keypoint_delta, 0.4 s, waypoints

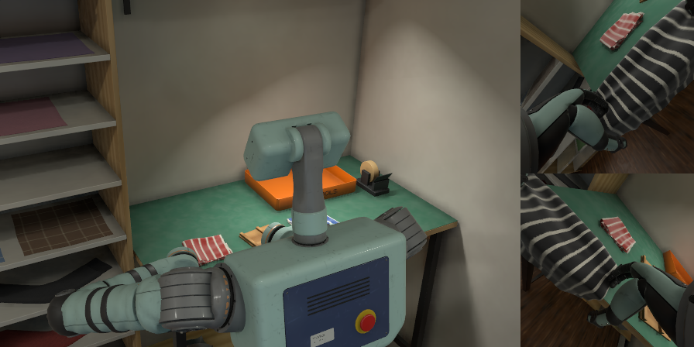R 17 999 1339, 5 100 -8, -48 9 87, 59, tips 13 7 104, 17 81 102, 3 75 103. L -191 998 1226, 5 100 -9, 47 -10 -88, 56, tips 13 -8 105, 17 -80 103, 4 -73 103. Base. Camera 1013, 1 44 90, 100 -2 0

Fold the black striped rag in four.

R503502496498499503502499495t500499501i500495503m500502502 L502502496499499502503500494t500500500i500507502m500496503 B500500500
